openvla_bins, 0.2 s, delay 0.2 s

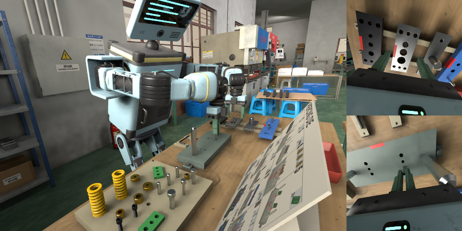R 196 70 794, 5 96 27, 59 -25 77, 8. L 365 0 1026, 6 96 28, 81 12 -57, 72. Base. Camera 377, -6 -96 -28

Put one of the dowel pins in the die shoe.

128 128 128 128 128 128 45 128 128 128 128 128 128 167 128 128 128
